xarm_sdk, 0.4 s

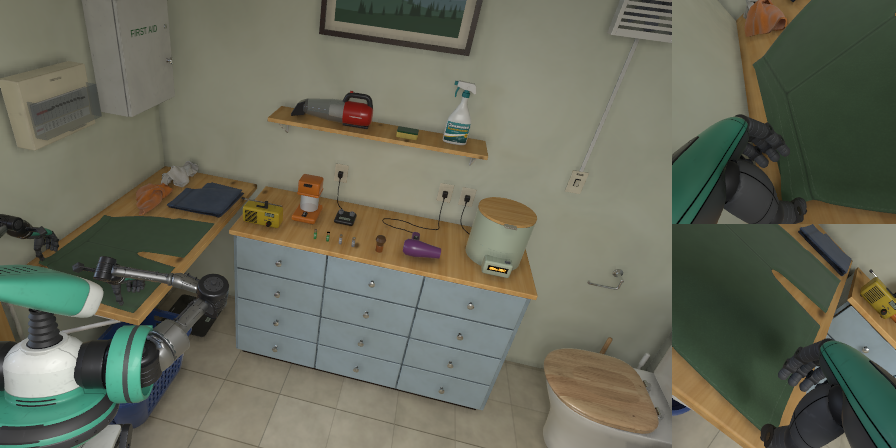R 495 -60 919, 0 1 -100, 98 -21 0, 53, tips 15 13 125, 21 81 126, 4 81 125, -12 81 122, -28 83 109. L 739 286 915, 0 0 -100, -96 27 0, 50, tips 15 -15 124, 21 -80 125, 4 -82 125, -12 -81 122, -27 -83 109. Base. Camera -763 -537 2011, 84 -15 -52, -11 -99 10
right.set_servo_cartesian([494.7, -59.5, 918.6, -179.9, -0.3, 78.0])
right.set_gripper_position(465)
right.move_thumb(14.9, 13.2, 124.5)
right.move_index(20.8, 80.6, 125.5)
right.move_middle(4.3, 80.8, 125.3)
right.move_ring(-12.2, 81.1, 121.6)
right.move_little(-27.6, 83.1, 109.2)
left.set_servo_cartesian([739.4, 286.2, 915.3, 179.9, 0.0, -105.6])
left.set_gripper_position(444)
left.move_thumb(15.2, -15.4, 124.3)
left.move_index(20.8, -79.6, 125.1)
left.move_middle(4.3, -81.6, 125.3)
left.move_ring(-12.2, -81.1, 121.5)
left.move_little(-27.0, -83.3, 109.0)
base.move(0.0, 0.0, 0.0)

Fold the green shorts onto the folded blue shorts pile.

right.set_servo_cartesian([497.1, -57.8, 889.9, -179.9, -0.3, 75.7])
right.set_gripper_position(445)
right.move_thumb(15.1, 13.8, 124.5)
right.move_index(20.8, 78.6, 125.5)
right.move_middle(4.3, 80.1, 125.3)
right.move_ring(-12.2, 80.4, 121.6)
right.move_little(-27.6, 81.8, 109.2)
left.set_servo_cartesian([745.7, 292.5, 891.4, 180.4, -0.1, -106.6])
left.set_gripper_position(448)
left.move_thumb(15.2, -13.8, 124.0)
left.move_index(20.8, -79.3, 125.1)
left.move_middle(4.3, -79.8, 125.3)
left.move_ring(-12.2, -80.4, 121.5)
left.move_little(-28.0, -82.0, 109.0)
base.move(0.0, -0.2, 0.0)
